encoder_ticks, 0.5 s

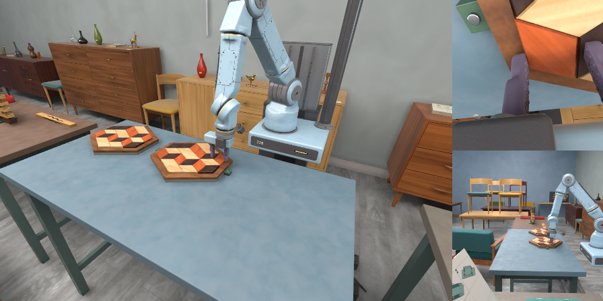R joints 22 35 6 133 -19 14 -5, 413 -107 41, 0 0 -100, 0 -100 0, 47. Torso joints 539. Base. Camera 1046 224 469, -78 -40 -49, -47 88 2
2296,2446,2117,3563,1830,2209,1990,47,539,0,0,2048

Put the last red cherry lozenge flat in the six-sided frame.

2302,2325,2176,3562,1841,2354,1953,71,539,0,0,2048
